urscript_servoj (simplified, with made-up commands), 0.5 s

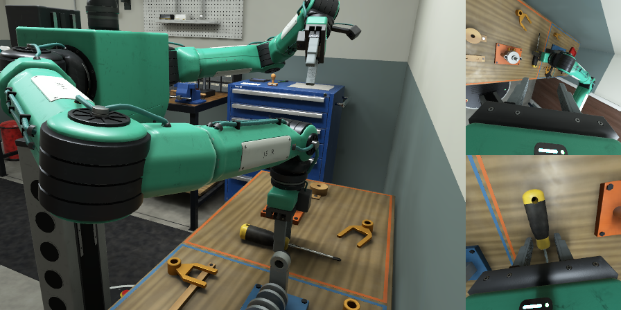R joints 85 41 -94 107 84 -84 -107, 549 -162 19, 0 0 -100, 10 100 0, 42. L joints 95 45 -70 104 -60 73 -118, 552 86 329, 1 -70 -71, -1 -71 70, 58. Torso joints 603. Base. Camera 616 -777 398, -26 91 -32, 96 29 4
right: servoj([1.4754, 0.7070, -1.6464, 1.8752, 1.4589, -1.4582, -1.8667])
right: rq_move(157)
left: servoj([1.6605, 0.7890, -1.2159, 1.8117, -1.0461, 1.2660, -2.0660])
left: rq_move(121)
set_torso([0.603])
set_base([0.000, 0.000, 0.0000])

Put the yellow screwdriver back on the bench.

right: servoj([1.6022, 0.7075, -1.5822, 1.8889, 1.5949, -1.5683, -1.8624])
left: servoj([1.6572, 0.7874, -1.2095, 1.8109, -1.0483, 1.2700, -2.0639])
left: rq_move(120)
